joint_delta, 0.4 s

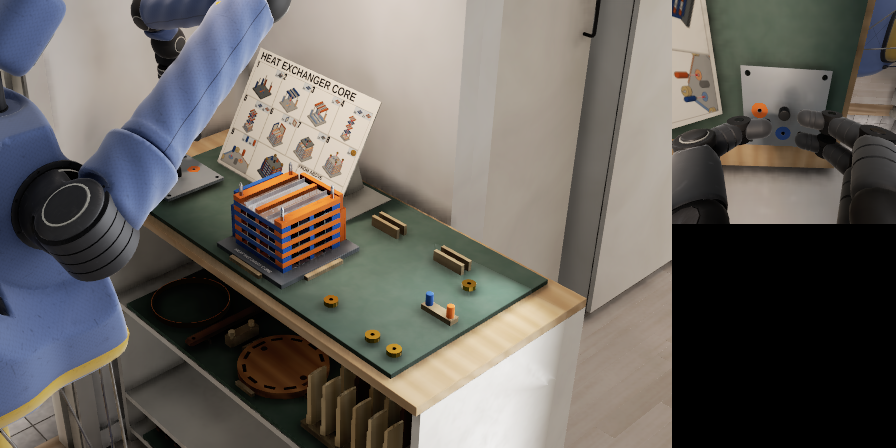R joints 118 -13 -109 91 -65 27 15, 612 333 109, 0 -1 -100, -100 1 0, 28, tips 0 -26 158, 15 24 160, -15 25 160. Torso joints 609. Camera -579 -1558 1247, 57 64 -52, 75 -67 0

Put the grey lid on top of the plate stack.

R470486484498518465512501t500500500i500500500m500500500
